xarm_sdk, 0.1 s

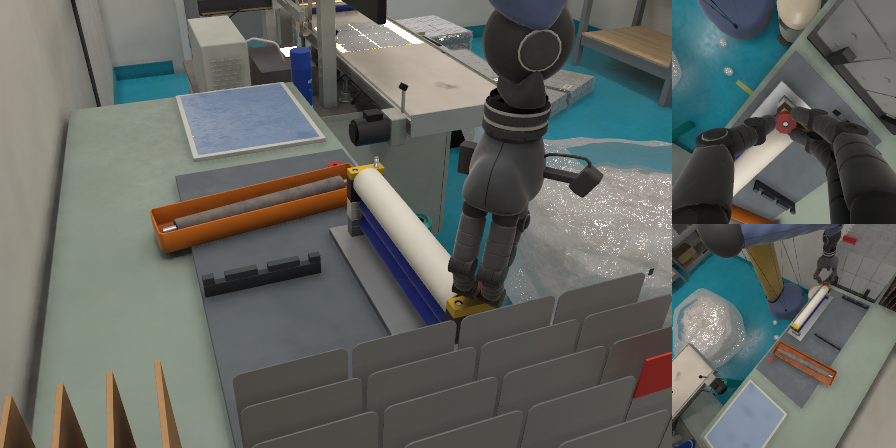R 615 -329 1028, 0 0 -100, 88 48 0, 17, tips 0 -22 177, 15 18 178, -15 19 177. Base. Camera 1008 55 1442, -39 -74 -54, -88 47 -2
arm.set_servo_cartesian([614.9, -329.0, 1028.4, 179.9, 0.0, 118.7])
arm.set_gripper_position(97)
arm.move_thumb(0.0, -21.5, 176.7)
arm.move_index(15.2, 17.9, 177.8)
arm.move_middle(-15.2, 18.7, 177.4)
base.move(0.0, 0.0, 0.0)

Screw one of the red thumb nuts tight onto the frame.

arm.set_servo_cartesian([615.7, -327.8, 1028.9, 180.0, 0.0, 97.8])
arm.set_gripper_position(15)
arm.move_thumb(0.0, -9.9, 172.6)
arm.move_index(15.2, 9.1, 175.0)
arm.move_middle(-15.2, 12.0, 175.2)
base.move(0.1, 0.0, 0.0)
